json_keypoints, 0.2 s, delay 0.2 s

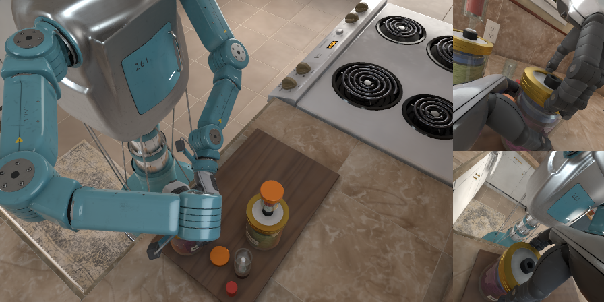R 427 -309 139, 1 2 -100, -83 56 0, 84, tips 14 -1 124, 22 97 125, 4 98 126. L 427 -302 69, -16 -89 -42, -98 18 0, 78, tips 15 -1 125, 21 -94 126, 4 -95 126. Base. Camera 674 -535 810, -30 51 -80, 86 51 -1
{"right": {"points": [426.1, -311.6, 259.0, 470.1, -338.3, 138.8, 383.9, -280.3, 139.2], "thumb": [14.1, -1.1, 124.5], "index": [21.9, 97.3, 125.4], "middle": [3.9, 98.0, 125.6]}, "left": {"points": [446.6, -195.3, 119.8, 378.7, -293.5, 69.2, 475.5, -311.1, 69.2], "thumb": [15.2, -1.2, 125.3], "index": [21.1, -94.1, 126.1], "middle": [4.1, -95.0, 125.5]}, "base": [0.0, 0.0, 0.000]}

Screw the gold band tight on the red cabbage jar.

{"right": {"points": [422.5, -309.3, 256.3, 437.1, -351.3, 136.2, 412.1, -265.6, 136.4], "thumb": [17.0, 40.0, 121.4], "index": [19.3, 67.7, 125.5], "middle": [4.6, 85.8, 125.5]}, "left": {"points": [446.3, -195.8, 119.7, 386.0, -295.5, 69.0, 468.1, -310.3, 69.1], "thumb": [17.3, -39.5, 121.9], "index": [20.8, -67.8, 125.1], "middle": [4.1, -81.4, 124.4]}, "base": [-0.1, 0.2, 0.000]}
